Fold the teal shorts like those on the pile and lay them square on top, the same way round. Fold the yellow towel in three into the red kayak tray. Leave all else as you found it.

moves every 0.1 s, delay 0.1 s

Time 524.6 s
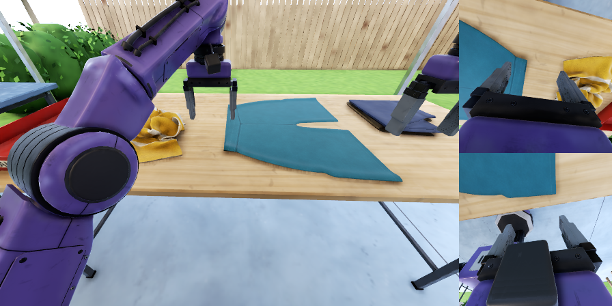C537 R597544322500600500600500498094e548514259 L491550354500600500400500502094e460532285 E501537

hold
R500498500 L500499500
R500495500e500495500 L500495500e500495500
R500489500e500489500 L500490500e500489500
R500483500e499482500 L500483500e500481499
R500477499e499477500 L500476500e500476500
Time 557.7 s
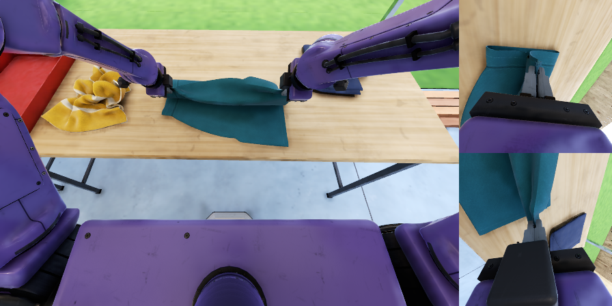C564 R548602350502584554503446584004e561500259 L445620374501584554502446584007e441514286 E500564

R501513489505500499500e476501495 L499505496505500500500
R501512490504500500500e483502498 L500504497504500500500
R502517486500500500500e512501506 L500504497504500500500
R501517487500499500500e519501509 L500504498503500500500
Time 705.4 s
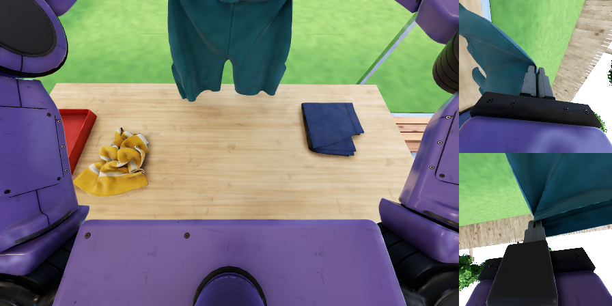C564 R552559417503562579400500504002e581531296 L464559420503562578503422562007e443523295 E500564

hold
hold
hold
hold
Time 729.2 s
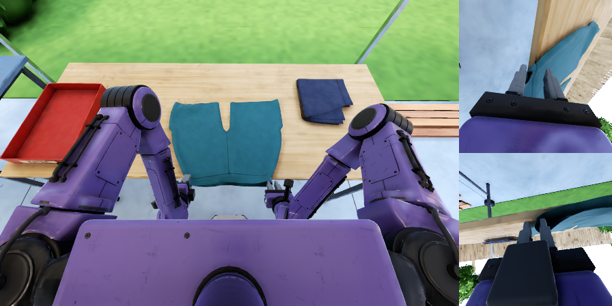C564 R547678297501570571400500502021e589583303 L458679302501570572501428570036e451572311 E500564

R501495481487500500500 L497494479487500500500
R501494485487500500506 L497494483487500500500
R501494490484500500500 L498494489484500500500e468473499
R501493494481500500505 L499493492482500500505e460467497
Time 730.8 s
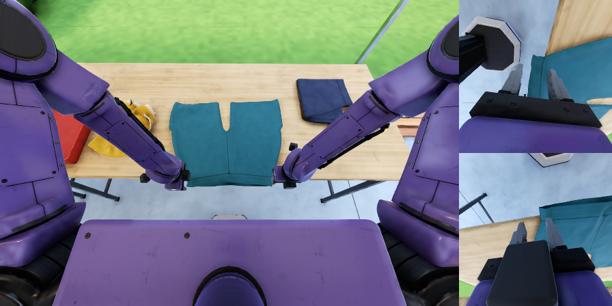C564 R552663297500600507400500502044e579530296 L457664299499600510502490599050e433530300 E500564

R508487523496500500500e402479480 L503485524495500499500e583479472
R505491517e418489484 L503490516e559490480
Re447497489 Le530496489
hold
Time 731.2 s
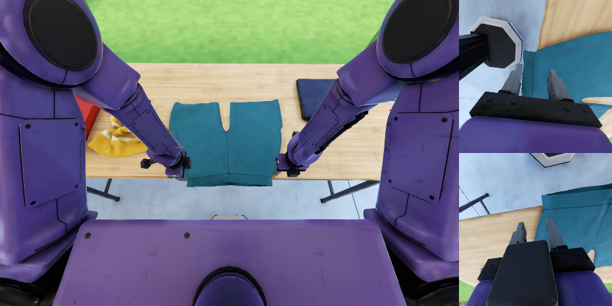C564 R554659304500600503400500502044e553521291 L457659306500600505503495600050e456522291 E500564

Le495500501
L500500501
hold
L500500500e495500502
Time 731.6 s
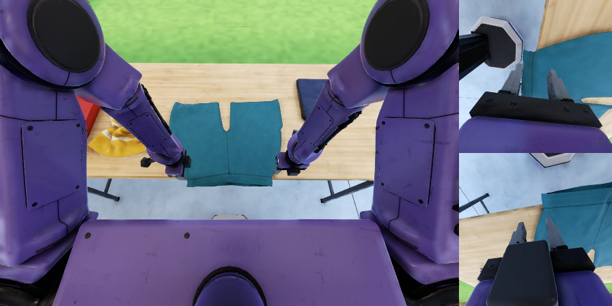C564 R554659305500600503400500502044e548521290 L458659307500600504503496600050e457521291 E500564

Re501500500 Le495500502
hold
R500499501 L500499501
R501498505499500501500e486501497 L501497505497499500500e496499500
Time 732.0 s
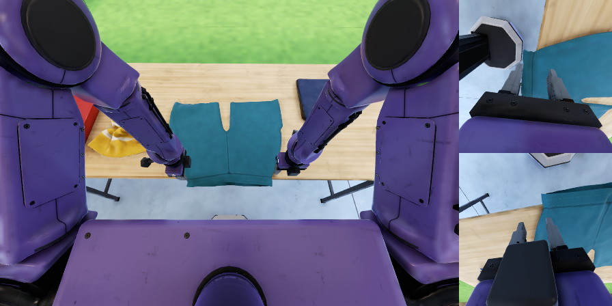C564 R554659305500600503400500502044e549521290 L458659307500600504503496600050e456521291 E500564

R503496507497500500500e478502495 L501495508495499500500
R503496506496500500500e480503495
Re487502497
hold
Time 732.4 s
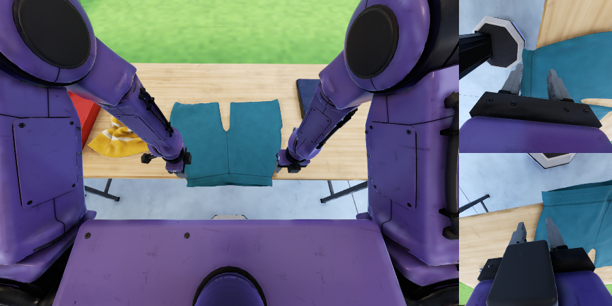C564 R555658306500600500400500502044e543522288 L458658308500600500502500600050e455521291 E500564

hold
L501499500
hold
hold
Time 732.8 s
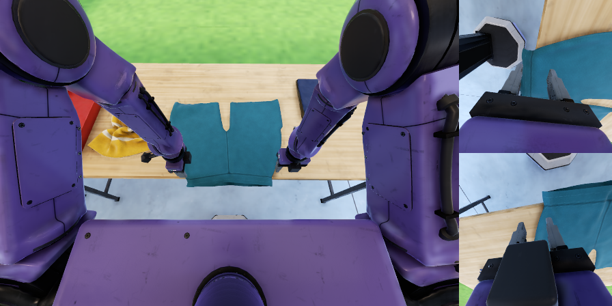C564 R555658307500600500400500502044e542522289 L458658309500600500502500600050e454521291 E500564

hold
R500500500e511498502
Re517497503
hold
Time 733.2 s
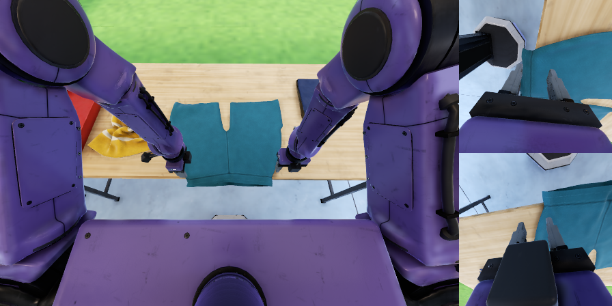C564 R555658306500600500400500502044e543522288 L458658309500600500502500600050e455521291 E500564

Re514498503
hold
hold
hold
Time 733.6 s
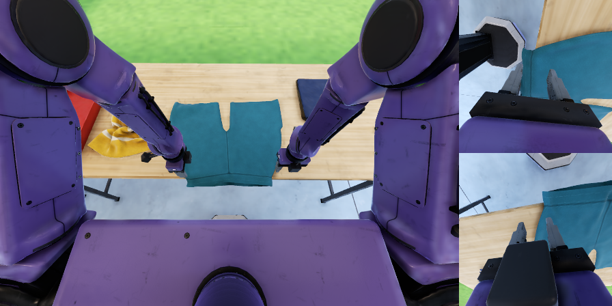C564 R555658307500600500400500502044e548521289 L458658309500600500502500600050e454521291 E500564

hold
hold
B502500500
B511500500
B526500500
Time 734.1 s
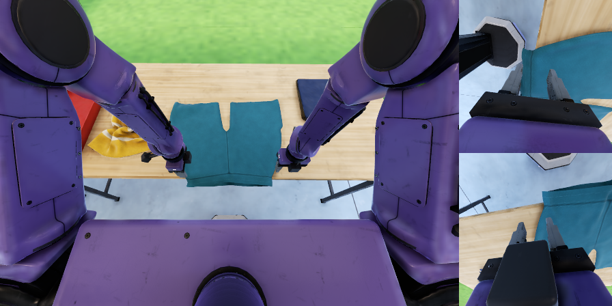C564 R555658307500600500400500502044e548521290 L458658309500600500502500600050e454521291 E500564

B541500500
B553500500
B560500500
B563500500
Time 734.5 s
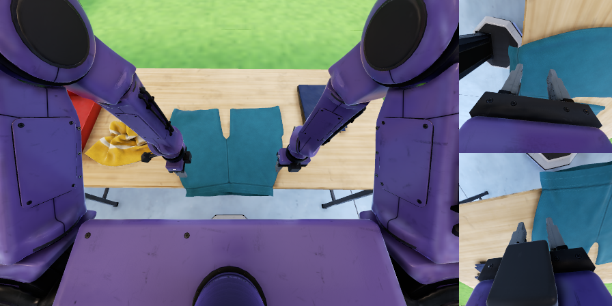C564 R555658307500600500400500502044e548521293 L458658309500600500502500600050e455521295 E500564

B561500500
B554500500
B543500500
B529500500
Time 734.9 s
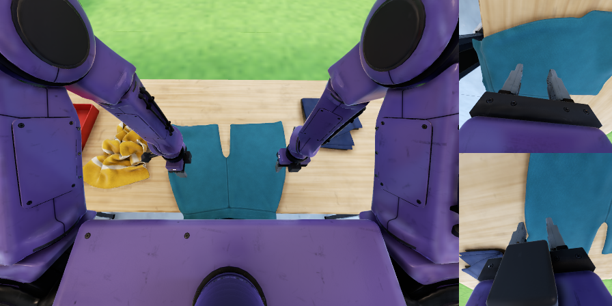C564 R555658306500600499400500502044e548521289 L458658308500600500502500600050e454521291 E500564

B514500500
B503500504
B499500510
B499500518
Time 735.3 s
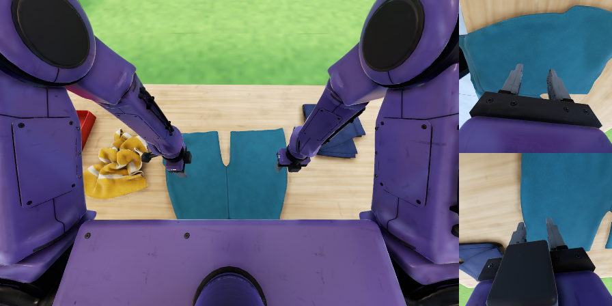C564 R555658306500600499400500502044e548521288 L458658308500600499502501600050e454521290 E500564

B500500525
R499501503 L499501502 B500500532
L499501501 B500500539
R499500500 B500500546
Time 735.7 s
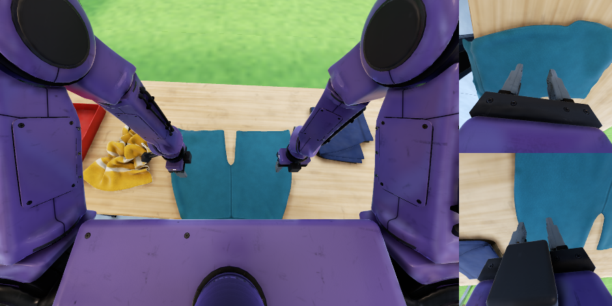C564 R555658306500600500400500502044e548521289 L458658309500600500502500600050e454521291 E500564

B500500552
L499500499 B500500558
L499500500 B500500563
R499500501 B500500569
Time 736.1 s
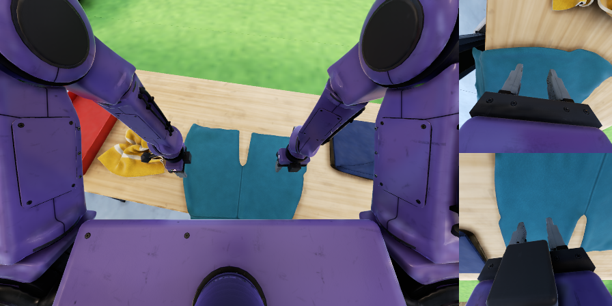C564 R555658307500600500400500502044e548521290 L458658309500600500502500600050e454521292 E500564

B500500574
B500500578
B500500581
B500500584
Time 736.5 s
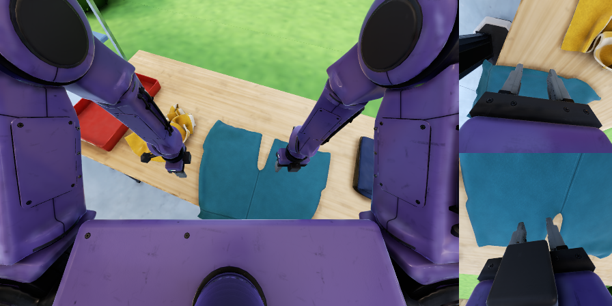C564 R555658307500600499400500502044e547521289 L457658308500600500502500600050e454521291 E500564

L500500500 B500500587
B500500590
B500500591
B500500592
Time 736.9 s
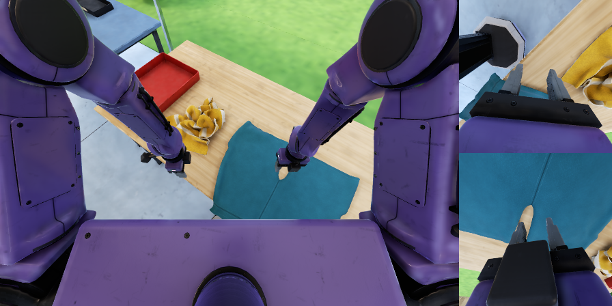C564 R555658307500600499400500502044e547521289 L457658308500600500502500600050e454521291 E500564

B500500591
B500500591
B500500590
B500500589
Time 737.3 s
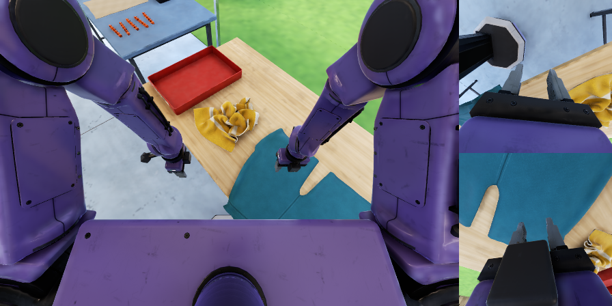C564 R555658307500600499400500502044e547521289 L458658308500600500502500600050e454521291 E500564

B500500587
B500500583
B500500580
B500500576
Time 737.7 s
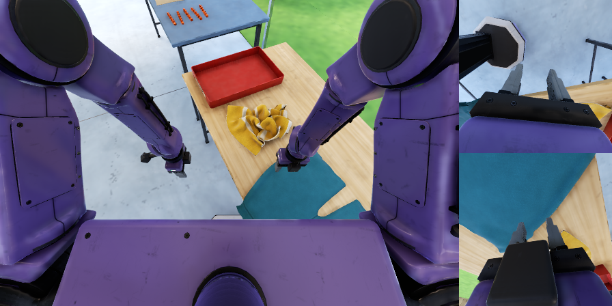C564 R555658307500600499400500502044e547521289 L458658308500600500502500600050e454521291 E500564

B500500571
B500500566
B500500560
B500500555
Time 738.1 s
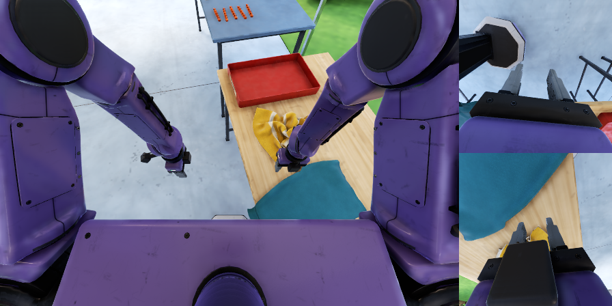C564 R555658307500600499400500502044e547521289 L458658308500600500502500600050e454521291 E500564

B500500548
R501500500 B500500542
L501500500 B500500535
B500500529
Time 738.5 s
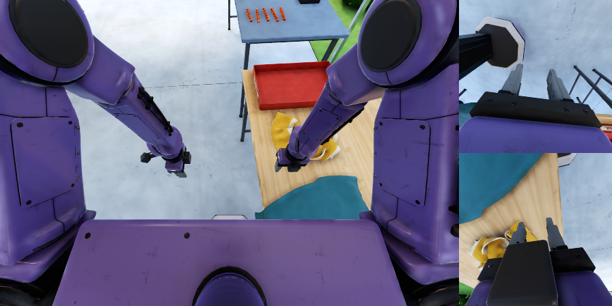C564 R555658307500600500400500502044e547521289 L458658308500600500502500600050e454521291 E500564

R501500499 B500500521
B500500514
R501500499 L501500500
B494500501
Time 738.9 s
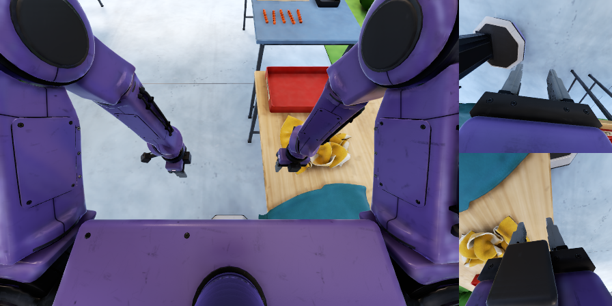C564 R555658307500600500400500502044e548521289 L458658309500600500502500600050e454521291 E500564

B482500499
B467500499
B454500500
B443500500
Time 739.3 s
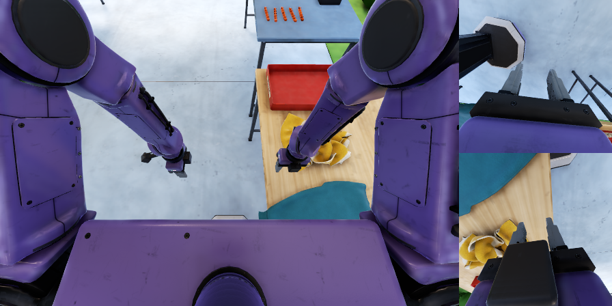C565 R555658306500600499400500502044e548521287 L458658308500600499502501600050e454521289 E500564

R500498496 B437500500
L500499499 B434500500
B435500500
B440500500
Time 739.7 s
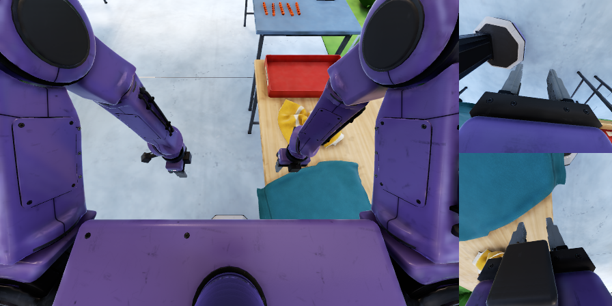C564 R555658307500600500400500502044e548521290 L458658309500600500502500600050e455521292 E500564

B448500500
B460500500
B473500500
hold
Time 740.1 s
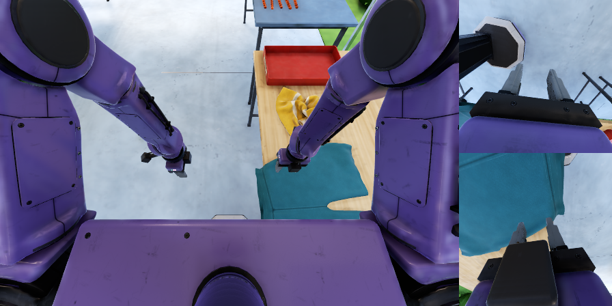C564 R555658307500600500400500502044e548521291 L458658309500600500502500600050e454521293 E500564

hold
hold
hold
hold
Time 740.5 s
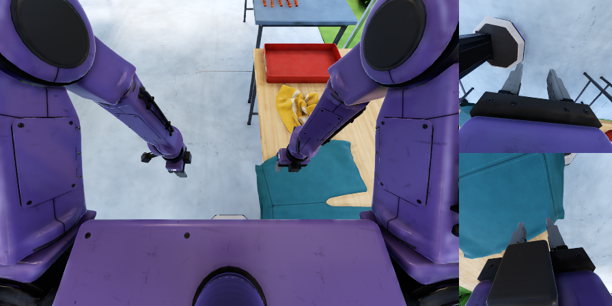C564 R555658306500600500400500502044e548521289 L458658308500600500502500600050e454521291 E500564

hold
hold
hold
hold
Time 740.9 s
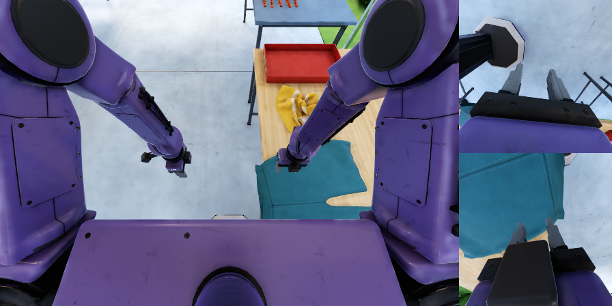C564 R555658307500600500400500502044e548521290 L458658309500600500502500600050e454521292 E500564

R502500501500505500503 L502501502503504496500
R505499502500510500500 L505501502507508493500
R510498504500514500500 L509502503510511490500
R515497507500515500500 L512504506512512489503
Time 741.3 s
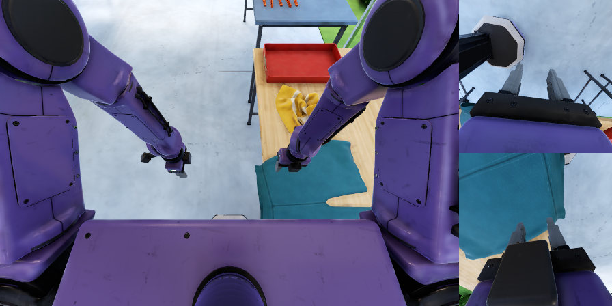C564 R556658307500600500400500508047e548521290 L458658309504600503506496600050e449521293 E500564

R521497510500516500500 L516506507512512488500
R526496512500516500500 L519507509512512488500
R531496514500516500500 L522508509512513488500
R534495515500516500500 L524509509512513488500
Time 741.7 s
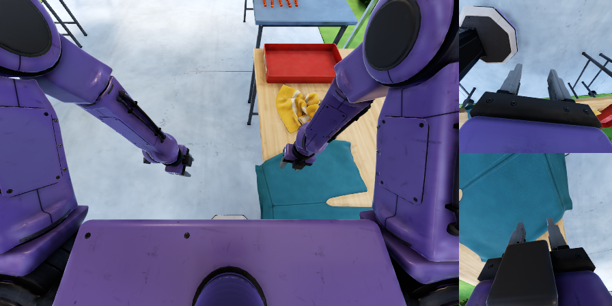C564 R562657309500600499403500522047e549521290 L463660311516598513517484597053e441523296 E500564

R538495517500516500500 L526510509512513488500
R540495518500516499503 L528510509512512488503
R542495519500516499500 L529511510512512488500
R543495519500516499500e513507508 L530511510512512488500
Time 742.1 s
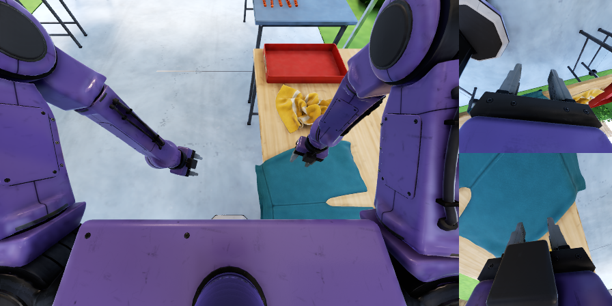C564 R573656314500600499408500539050e552523292 L471663314531593521527470591056e432531301 E500564

R544495520501516500500e515508509 L531511509512513488500
R544495519501516500500e516510510 L531511508512513488500
R544496519500516500500e513512511 L531511507512513488500
R542497518500516500500 L530511507512513488503
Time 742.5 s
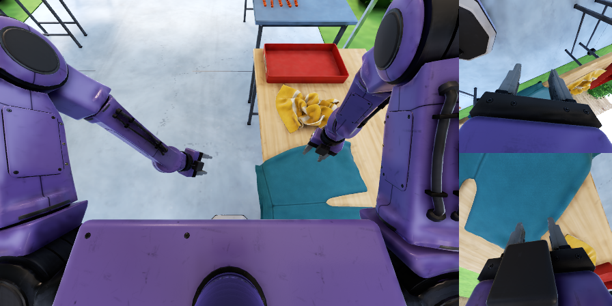C564 R588654321500600500417500556050e557526295 L481667317548583528535453581056e424544306 E500564

R539497517500516499500 L529511506512513488500e476543506
R537498516500516499500 L528510505512513488500
R535500515500516499500 L527510503512512488500
R534502514500516500500 L526509502512512488500
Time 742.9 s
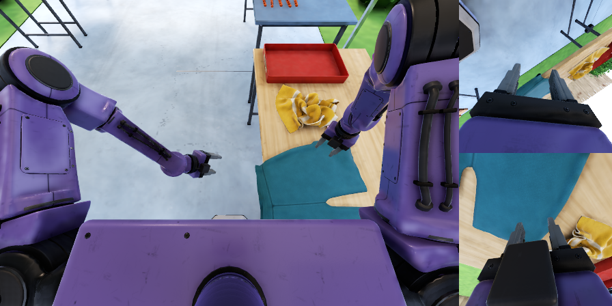C564 R600653326500600500428500570050e560531299 L491670318562573530539439569059e418557308 E500564

R534505514501516500500 L527510501511513488500
R535508514501516500500 L529510502511513488500
R537510515500516499500 L530512501511513488500
R538513515500516499500 L531512501512513488500
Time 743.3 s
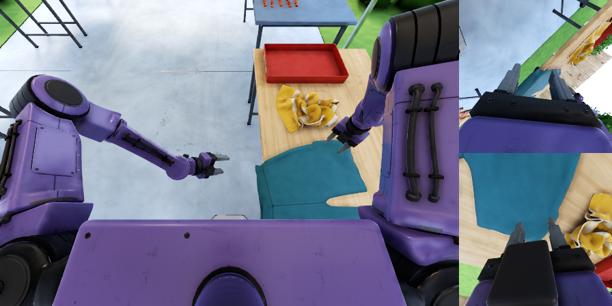C564 R610655329499600500440500580050e564535301 L498673319573562529539428557059e415567308 E500564

R538515515500516499500 L531513500512513488500
R537516515500516500500 L531513500512513488500e508541497
R537517515501516500500 L531512499512513488500
R536518514501516500500 L531512499512513488500
